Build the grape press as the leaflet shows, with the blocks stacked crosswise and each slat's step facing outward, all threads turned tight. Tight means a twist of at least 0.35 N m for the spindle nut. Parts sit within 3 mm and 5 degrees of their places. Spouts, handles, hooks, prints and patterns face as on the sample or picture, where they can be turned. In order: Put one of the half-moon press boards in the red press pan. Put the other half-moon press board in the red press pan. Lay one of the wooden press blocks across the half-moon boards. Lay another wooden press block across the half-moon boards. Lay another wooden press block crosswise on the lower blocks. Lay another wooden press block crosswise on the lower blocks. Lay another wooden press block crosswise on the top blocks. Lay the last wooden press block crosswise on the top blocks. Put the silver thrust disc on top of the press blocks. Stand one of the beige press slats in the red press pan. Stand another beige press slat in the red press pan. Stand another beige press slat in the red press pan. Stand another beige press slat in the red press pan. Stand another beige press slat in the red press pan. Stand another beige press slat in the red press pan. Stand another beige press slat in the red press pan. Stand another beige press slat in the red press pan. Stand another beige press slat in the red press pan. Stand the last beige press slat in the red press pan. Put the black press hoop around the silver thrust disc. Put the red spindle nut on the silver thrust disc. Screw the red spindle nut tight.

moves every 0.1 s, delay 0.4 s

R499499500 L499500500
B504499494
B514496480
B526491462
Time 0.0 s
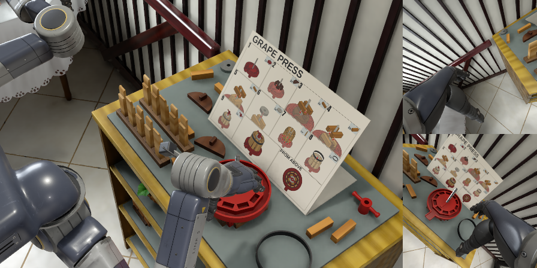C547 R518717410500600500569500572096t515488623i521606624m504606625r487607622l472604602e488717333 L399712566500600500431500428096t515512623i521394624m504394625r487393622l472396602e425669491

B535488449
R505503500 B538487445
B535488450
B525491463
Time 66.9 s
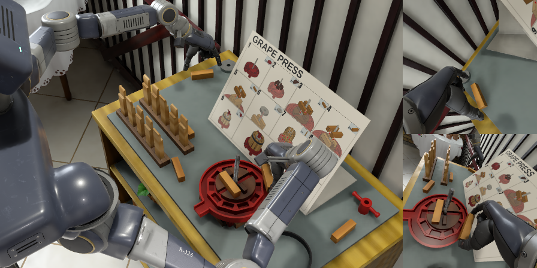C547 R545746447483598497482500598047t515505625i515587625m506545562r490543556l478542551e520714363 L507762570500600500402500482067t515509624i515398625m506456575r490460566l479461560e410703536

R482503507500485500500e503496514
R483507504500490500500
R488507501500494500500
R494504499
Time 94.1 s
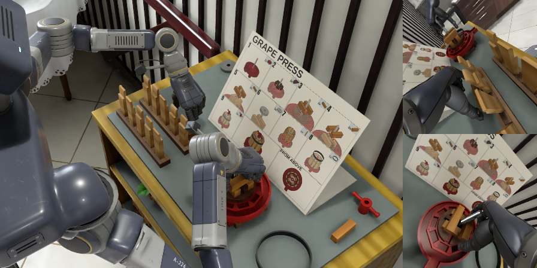C547 R529747445499600500582501558061t515496624i515599625m506543567r490542559l478540553e511728357 L494763510500600500447500585066t515509624i515399625m506457574r490460566l479461560e406707536

Rr500500502
Rm500500501r500500502l501500502
hold
Rr500499501l501500502 L499498499
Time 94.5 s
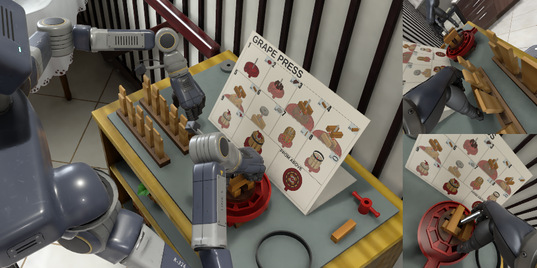C547 R529747445499600500582501558063t515494624i515599625m506544574r490541564l478539557e511728357 L494763510500600500447500585066t515509624i515399625m506457574r490460566l479461560e406707536

Rr500499501 L499490499
Rl500500501 L499482500
L499478500
L498475500e502487503
L495467506e499480505
L490459513e495479505
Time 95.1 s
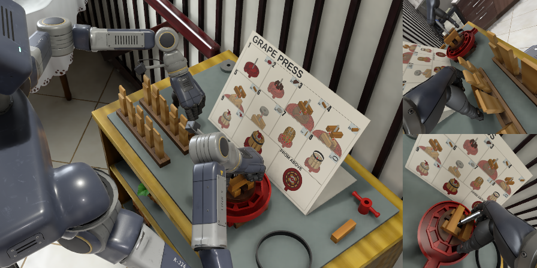C547 R529747445499600500582501558063t515494624i515599625m506544574r490540566l479539560e511728357 L494760510500600500447500585066t515509624i515399625m506457574r490460566l479461560e406706536

L486456519e491478505
L483457522
L483461522
L484466521
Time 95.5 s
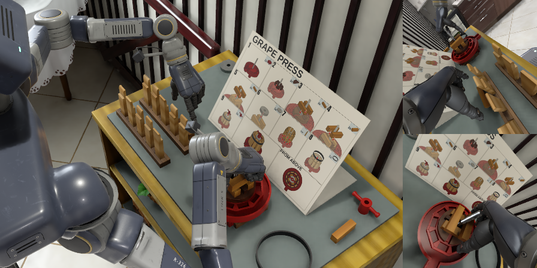C547 R529747445499600500582501558063t515494624i515599625m506544574r490540566l479539560e511727357 L493747513500600500447500585066t515509624i515399625m506457574r490460566l479461560e404698538

L487478518
L490488513e498491501
L494495507
hold
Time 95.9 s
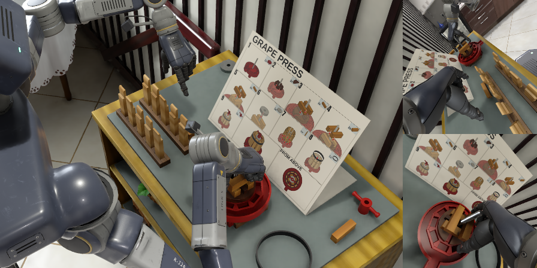C547 R529747445500600500582501558063t515494624i515599625m506544574r490540566l479539560e511728357 L486730522501600500447500585066t515509624i515399625m506457574r490460566l479461560e399691540

hold
hold
hold
R499491499t500497500i500503500 L502504494500500501500
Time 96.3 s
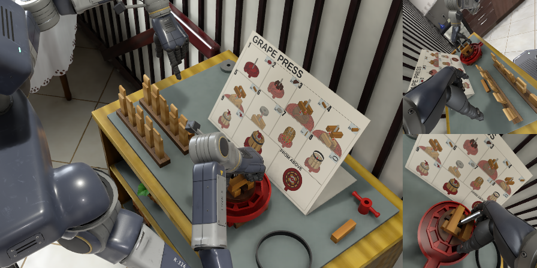C547 R529747445499600500582501558063t515494624i515599625m506544574r490540566l479539560e511728357 L483725527500600500447500585066t515509624i515399625m506457574r490460566l479461560e398688540

R500482498 L506509490499500502500
R506479490e506489494 L509520486498500502500
R514480479e502488483 L511530484498499503500
R522483467 L512537482497499505500
R526487460 L512539481497499505500
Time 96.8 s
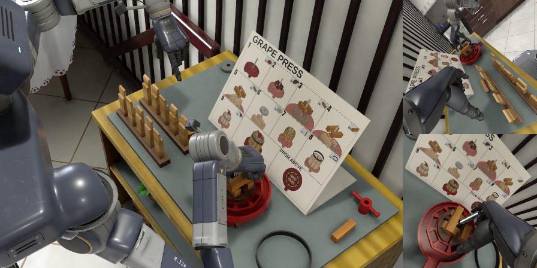C547 R529745445500600500582500558066t515492624i514602625m506544574r490540566l479539560e512727358 L484726526499600500447500585066t515509624i515399625m506457574r490460566l479461560e398689540

R528490457 L512540482497500505500e519517494
R528491458 L511539483497500504500e520514494
R525494462 L510535486498499504500
R521497468 L507529489498499503500
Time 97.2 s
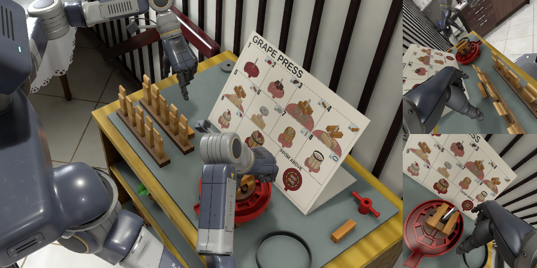C547 R538736432500600500582500558067t515491624i515602625m506544574r490540566l479539560e510723348 L489742518492600495446500584066t515509624i515399625m506457574r490460566l479461560e406697538

R515502477e489501487 L504523493
R509506485e491502491 L502517496
R503505493 L500509498500500500500
R500502498
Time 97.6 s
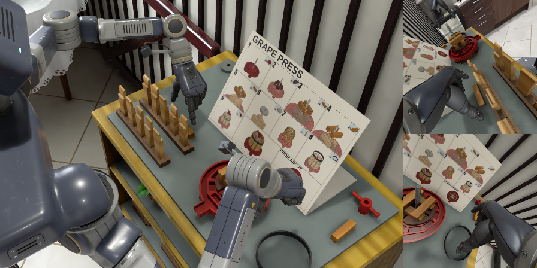C547 R549734416499600500582501558067t515491624i515602625m506544574r490540566l479539560e503723338 L493758511486599491446500584066t515509624i515399625m506457574r490460566l479461560e413703535

R499500500
hold
hold
hold
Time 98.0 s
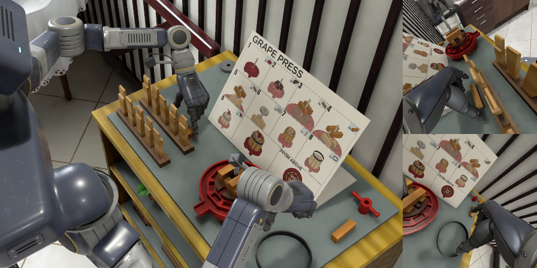C547 R552736412499600500582500558067t515491624i515602625m506544574r490540566l479539560e501724335 L494763510485598491445500584066t515509624i515399625m506457574r490460566l479461560e414706534

hold
R498499500
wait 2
R499499500
hold
L498505500t500491500i500507500
L498514500500501500500t500487500i500511500
L498519500500502500500t500488500i500511500
L499517499t500490500i500510500
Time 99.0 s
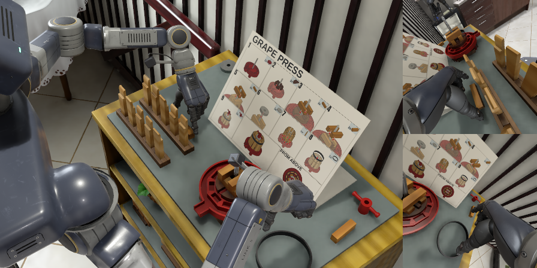C547 R551736412500600500582500558067t515491624i515602625m506544574r490540566l479539560e501724336 L494762510485598491445500584066t515509624i515399625m506457574r490460566l479461560e414706534

L499511499t500495500i500505500m500500499l500500499
L499505500t500490500i501509500m500500497r500500497l500500498
Lt500483500i501514500l501500497
L499502500t500484500m500500497r500500497
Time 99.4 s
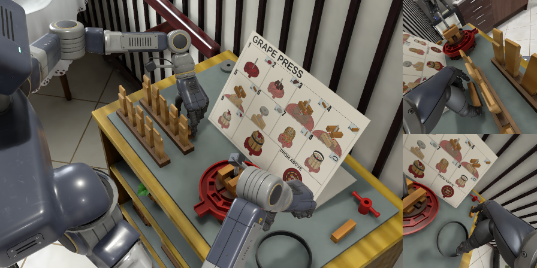C547 R551736412500600500582500558067t515491624i515602625m506544574r490540566l479539560e501724336 L494768511485598491447500585049t515497624i515410625m506457574r490460566l479461560e415708533

Lt500483500i501516500m500500497r500500497l501499497
Lm500500497r500500497
Lm500500497r500500497l500500498
Lm500500497r500500497l500500498
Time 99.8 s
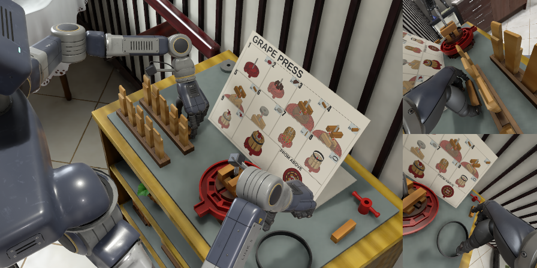C547 R551736412500600500582500558067t515491624i515602625m506544574r490540566l479539560e501724336 L494770511485598491447500585046t516495624i515412625m506456572r490460564l479461558e415710533

hold
Lt500483499m500500497r500499498l500499498
L499497498
L501487496
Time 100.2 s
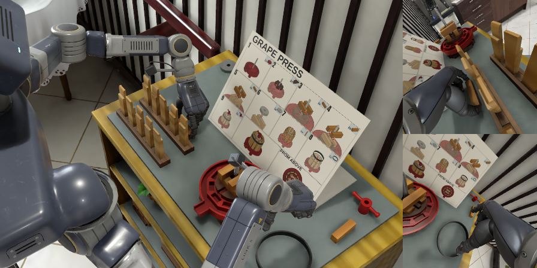C547 R551736412500600500582500558067t515491624i515602625m506544574r490540566l479539560e501724336 L494770511485598491447500585045t516495624i515412625m507456568r490460560l479460554e415710533

L507478489m500499498r499499499l500499499e507488502
L515472478e514484500
L521471469e521487496
L524472465500499500500r500499499l500500499e525487494
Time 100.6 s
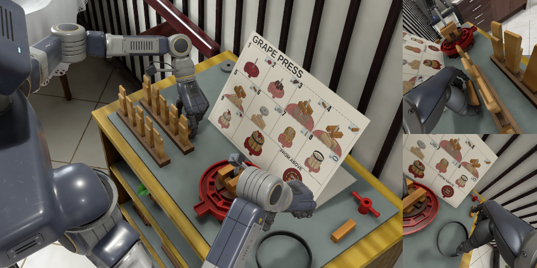C547 R551736412499600500582501558067t515491624i515602625m506544574r490540566l479539560e501724336 L494769510485598491447500585045t515494624i515412626m507456565r490459558l479459552e415709533

L526473464e526485492
L526473464e528486489
L525474464e528486487
L525475464500499499500e529487485
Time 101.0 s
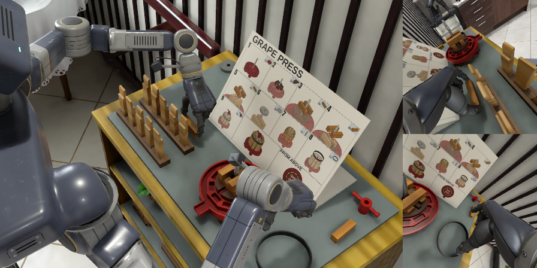C547 R551736412500600500582500558067t515491624i515602625m506544574r490540566l479539560e501724335 L501758500485598491447500585046t515494624i515412626m507455563r490458557l478458552e423703532

L525474464e529485483
L525474464499499500500e529484480
L525474464499499500500
L526475464
